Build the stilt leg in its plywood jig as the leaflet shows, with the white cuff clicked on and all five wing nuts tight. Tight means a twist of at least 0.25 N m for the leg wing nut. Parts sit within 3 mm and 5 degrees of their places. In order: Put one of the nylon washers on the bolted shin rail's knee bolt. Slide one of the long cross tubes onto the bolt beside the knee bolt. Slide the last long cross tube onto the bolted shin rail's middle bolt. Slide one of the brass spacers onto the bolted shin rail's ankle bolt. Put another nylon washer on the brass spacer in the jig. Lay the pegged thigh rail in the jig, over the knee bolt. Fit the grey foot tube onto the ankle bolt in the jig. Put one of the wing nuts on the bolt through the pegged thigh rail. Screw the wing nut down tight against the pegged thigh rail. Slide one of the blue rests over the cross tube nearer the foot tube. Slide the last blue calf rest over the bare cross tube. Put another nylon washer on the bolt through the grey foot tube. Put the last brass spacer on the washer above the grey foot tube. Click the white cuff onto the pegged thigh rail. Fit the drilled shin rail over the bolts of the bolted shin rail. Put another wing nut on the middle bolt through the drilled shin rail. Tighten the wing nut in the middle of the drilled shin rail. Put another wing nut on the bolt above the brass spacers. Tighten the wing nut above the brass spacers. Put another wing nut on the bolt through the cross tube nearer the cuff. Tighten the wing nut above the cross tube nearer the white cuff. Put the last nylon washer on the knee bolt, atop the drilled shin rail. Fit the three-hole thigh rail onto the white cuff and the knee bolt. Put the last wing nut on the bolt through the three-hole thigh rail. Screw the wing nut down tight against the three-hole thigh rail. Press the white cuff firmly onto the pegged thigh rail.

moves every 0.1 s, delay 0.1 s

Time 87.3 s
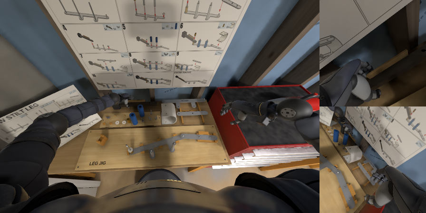C554 R586618317491600499454497589045t515517624i521577626m504577625r487578622l472579609e632578224 L436672383508600503503503400049t515485624i521421625m504421625r488421622l473418610e400589293

Lt500496500i500505500m500505500r500505500l500503500
Lt500496500i500505500m500505500r500505500l500503500
Lt500496500i500505500m500505500r500505500l500503500
Lt500496500i500505500m500505500r500505500l500503500
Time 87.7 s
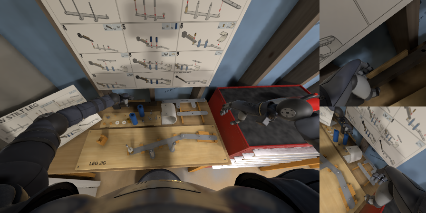C554 R586618317491600499454497589045t515517624i521577626m504577625r487578622l472579609e632578224 L436672383508600503503503400037t515480625i521428625m504428625r488427622l472422610e400589293

Lt500496500i500505500m500505500r500505500l500503500
Lt500495500i500505500m500505500r500505500l500504500
Lt500491498i500505499m500502499r500505500l500509500
Lt502478494i500511497m500505498l500509500
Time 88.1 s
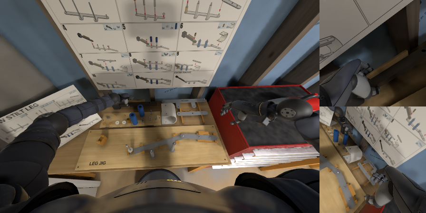C554 R586618317491600499454497589045t515517624i521577626m504577625r487578622l472579609e632578224 L436672384508600504503503400031t515478625i521432626m504432626r488434622l472427610e400589293

Lt503467488i499517494m500508496
Lm500509496
Lt503467488i499520494m500511497r500502500l500503500
Lm501512497
hold
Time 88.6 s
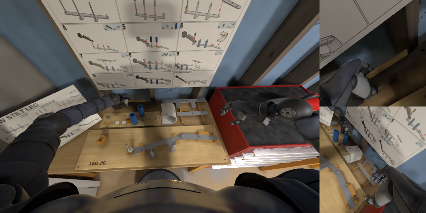C554 R586618317491600499454497589045t515517624i521577626m504577625r487578622l472579609e632578224 L436672383508600503503503400028t515475624i521432626m504431625r488437622l472436610e400589293

hold
Lm500511496
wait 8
Re498505500
Re494514500
Re491522500
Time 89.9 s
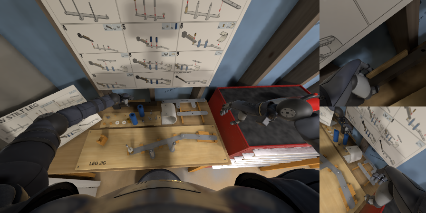C554 R586618317491600498454497589045t515517624i521577626m504577625r487578622l472579609e631579224 L436672383508600504503503400028t515475624i521432626m504432626r488438622l472437610e400589293

R501500500e489525501
Re488526502
R496499501t500505500i500494500m500495500r500495500l500496500e490520505 L500495499
R486496502500499500500e497508509 L499485498
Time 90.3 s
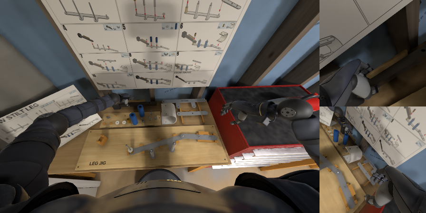C554 R586618317491600499454497589044t515517624i521577626m504577625r487578622l472579609e627589224 L436672383508600503503503400028t515475624i521432626m504432626r488438622l472437610e400589293

R475495502500497500500t500505500i500494500m500495500r500495500l500496500 L499470496500502500500
R464497502500496500500t500504500i500494500m500495500r500495500l500495500 L497456491500503500500
R455499502500495501500t500504500i500494500m500495500r500495500 L496448485501504500500
R450500503500494502500t500504500i500493500m500495500r500495500l501495500 L495447479500505500500
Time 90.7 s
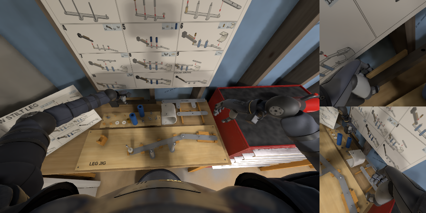C554 R573617319491600498450498586030t516523625i521568626m504570626r487570622l472573609e628589230 L435659380508600503500503400028t515475624i521432626m504432626r488438622l472437610e393584290

R448501504500494502500t499505500i500493500m500495500r500495500l501495500e495508540 L493451473499506499500e469471480
R447502505500493501500t499505500i500493500m500495500r500495500l500495500e483524542 L491455467500506499500e468472475
R446503504500493501500t500505500i500493500m500495500r500495500l500495500 L490462459500506500500e468476468
R447503502500493502500t500505500m500494500r500495500l500495500 L488470453499507500500e470480463
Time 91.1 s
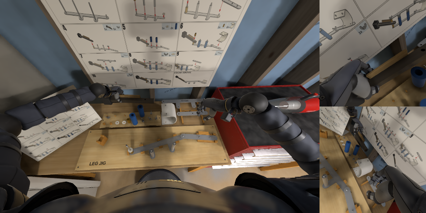C554 R550618321490599496441498581017t515529625i521560626m504563626r487564622l472567609e625593247 L432640368509600503492504400028t515475624i521432626m504432626r488438622l472437610e379573281

R447502499500492502500t500505500m500494500r500495500l500494500 L487479449499507500500e472481459
R448502495499492501500t500505500m500495500r500495500l500494500 L486487446499507500500e475482456
R448503491499492501500t500505500 L487493445499507499500e479485454
R449503488500492501500t500505499i500497499m500498499 L487497445500507499500e482483452
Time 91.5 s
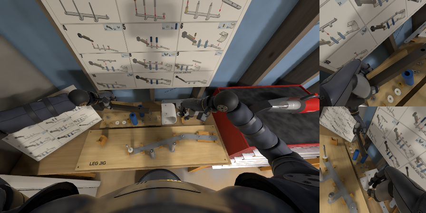C554 R527619320489599493432498574006t515535625i521556626m504556626r487558622l472560610e611606264 L426632346508600502482504402028t515475624i521432626m504432626r488438622l472437610e367565264

R451503484500492501500t500502500i500500499m500500499 L486498445500507500500
R453503479499492501500 L486499444499506500500
R454503475499492502500m500501500 L487501446499505500500
R456503472499492502500 L488502450500505500500
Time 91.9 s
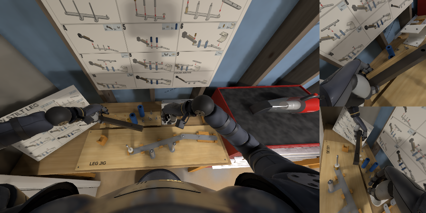C554 R506621312489599491424498565003t515538625i521556625m504556625r487557622l472558609e595614273 L420632322509600501473504404028t515475624i521432626m504432626r488438622l472437610e361558243

R457503470499492501500 L490504458500504500500
R458503468500492501500 L493507470499503500500
R459503468500493501500 L496507482
R460504468499494501500 L499503493
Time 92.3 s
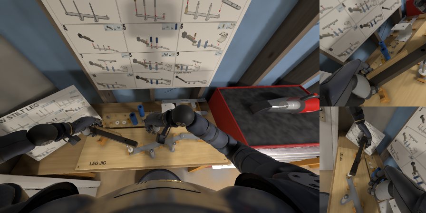C554 R487622299489599489417497555003t515538625i521556625m504556625r487557622l472558609e580619277 L416635307509600501468504405028t515475624i521432626m504432626r488438622l472437610e360550228

R461504469499494501500e465507503 L501500498
R464505471499495500500e469504504
R470506476499496500500
R478507482500497501500
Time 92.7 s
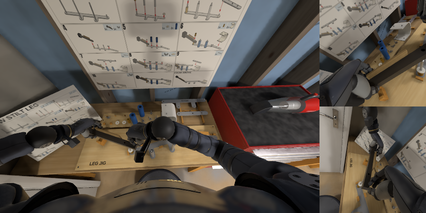C554 R470624286490599486413498548003t515538625i521556625m504556625r487557622l472558609e565622278 L416636306509600500468503405028t515475624i521432626m504432626r488438622l472437610e360550227

R487506488500498501500
R495503494
hold
hold
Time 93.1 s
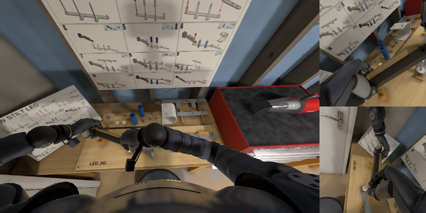C554 R465626282490598486411497546003t515538625i521556625m504556625r487557622l472558609e559624277 L416636306509600500468503405028t515475624i521432626m504432626r488438622l472437610e360550227

hold
R501501500 L500499499
R501503500 L500501500501501500500
R501505500 L501502500
R501506500 L501501500501501500500
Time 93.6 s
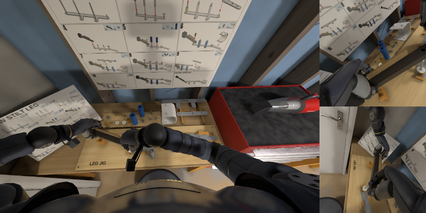C554 R465627282489598486411497546003t515538625i521556625m504556625r487557622l472558609e560624276 L416637306509600501467504406028t515475624i521432626m504432626r488438622l472437610e360550227

R501506500
R501505500
R501505500
R501506500
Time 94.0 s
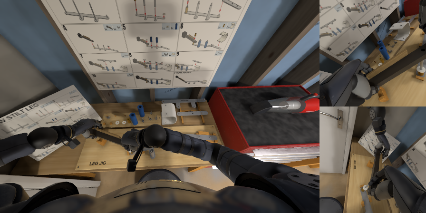C554 R465630282490598486411497546003t515538625i521556625m504556625r487557622l472558609e561624275 L416637306509600502467505406028t515475624i521432626m504432626r488438622l472437610e360550228

R500506500
R500505500 L501499500
R501505500 L501501500
R501505499 L501503499
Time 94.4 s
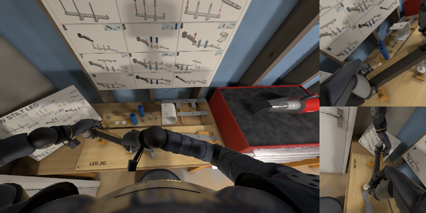C554 R465632283490598486411497546003t515538625i521556625m504556625r487557622l472558609e562624274 L416637306509600502467505406028t515475624i521432626m504432626r488438622l472437610e360550228

R501505499 L500504499
R500505500 L500504499
R500505500 L501503500
R501505500 L501503500
